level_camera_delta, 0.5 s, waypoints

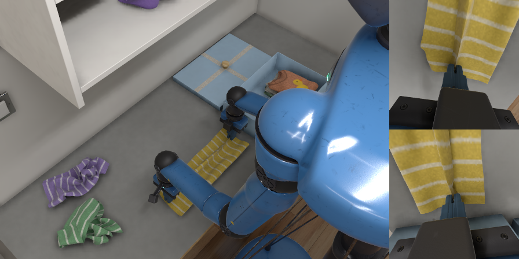R 164 1308 987, 0 100 0, -76 0 64, 3. L -70 1308 711, 0 100 0, 76 0 -65, 3. Base. Camera 1333, 1 79 61, 100 -1 0

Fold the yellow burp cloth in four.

R497499503500500500501 L496498503500500500503 B500500500
